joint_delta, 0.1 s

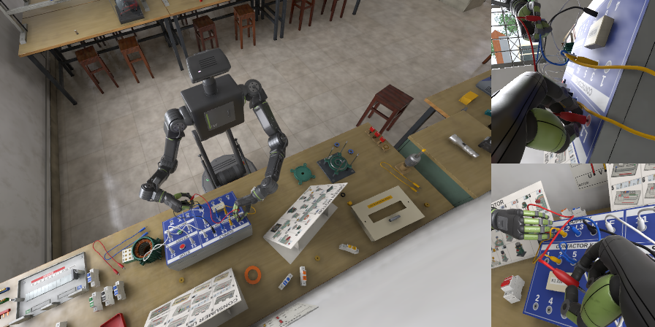R joints 3 25 38 111 87 -93 18, 390 -309 972, 1 86 -50, 100 1 5, 0, tips 18 36 106, 19 56 107, 7 45 62, -10 43 56, -22 42 51. L joints 59 5 -53 63 95 -54 -114, 578 -143 945, 58 -55 -60, 63 77 -10, 0, tips 12 -43 122, 21 -61 126, 4 -51 124, -13 -50 122, -27 -52 109. Torso joints 413. Base. Camera 901 -230 2018, -47 20 -86, 46 89 -4

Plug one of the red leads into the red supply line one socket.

R501500499499499500501500t501511494i502491495m500500500r500500500l501499500 L501495502480502497486500t505487494i499515494m500503499r500500500l500500500 B500500500
